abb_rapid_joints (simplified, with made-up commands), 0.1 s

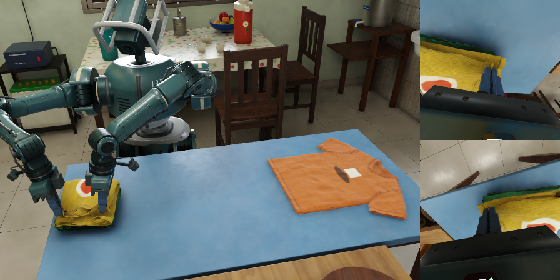R joints 100 47 -97 91 100 -82 -51, 518 -218 875, 7 14 -99, -99 -7 -8, 3. L joints 119 -8 -128 68 -43 57 149, 514 -92 876, 10 -17 -98, 99 6 9, 3. Torso joints 266. Base. Camera 1337 203 1578, -86 3 -52, 5 100 -4
T_ROB_R: MoveAbsJ [100.2,46.5,-97.5,90.9,100.0,-81.6,-50.6], v10, fine, tool0;
T_ROB_R: g_MoveTo 2.9;
T_ROB_L: MoveAbsJ [118.8,-8.0,-128.4,67.7,-43.3,57.1,148.6], v10, fine, tool0;
T_ROB_L: g_MoveTo 2.8;
Set_torso [266.2];
Set_base [0.0,0.0,0.0];

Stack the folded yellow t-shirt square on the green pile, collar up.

T_ROB_R: MoveAbsJ [99.9,45.7,-97.4,89.3,99.9,-81.7,-51.4], v80, fine, tool0;
T_ROB_R: g_MoveTo 1.5;
T_ROB_L: MoveAbsJ [117.9,-8.3,-128.4,65.6,-43.3,57.9,147.5], v100, fine, tool0;
T_ROB_L: g_MoveTo 1.0;
Set_base [0.0,0.2,0.0];
